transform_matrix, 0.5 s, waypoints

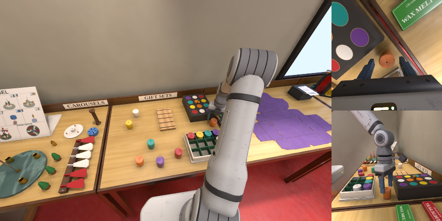R 549 -249 58, 0 0 -100, -53 -85 0, 64. Base. Camera 5 139 705, 71 -10 -69, -14 -99 0
matrix: 0.846 -0.534 -0.005 0.549 -0.534 -0.846 -0.001 -0.249 -0.003 0.004 -1.000 0.058; gripper: 0.064
base: 0.000 0.000 0.000

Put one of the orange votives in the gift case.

matrix: 0.846 -0.533 -0.004 0.549 -0.533 -0.846 0.004 -0.250 -0.005 -0.001 -1.000 0.047; gripper: 0.038
base: 0.000 0.000 -0.001
